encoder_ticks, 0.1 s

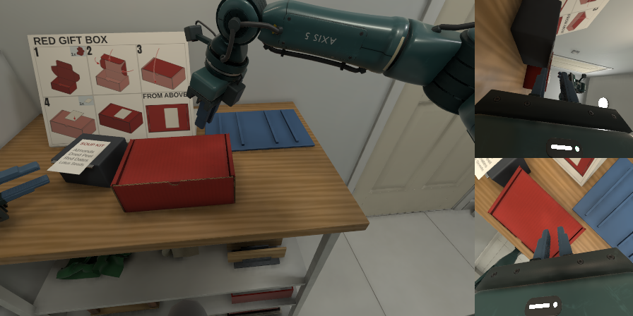R joints 103 27 -88 90 -85 74 15, 532 -29 164, 27 31 -91, 76 -65 0, 16. L joints 22 68 -30 85 -14 54 -10, 514 316 86, 50 -87 0, 0 0 100, 26. Torso joints 320. Base. Camera 113 -16 408, 75 -15 -64, -19 -98 0
3218,2355,1046,3070,1084,2890,2213,16,2298,2818,1703,3018,1887,2660,1938,26,320,0,0,2048

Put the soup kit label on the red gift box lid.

3218,2355,1046,3070,1084,2890,2213,16,2311,2797,1691,3011,1872,2652,1939,26,320,0,0,2048
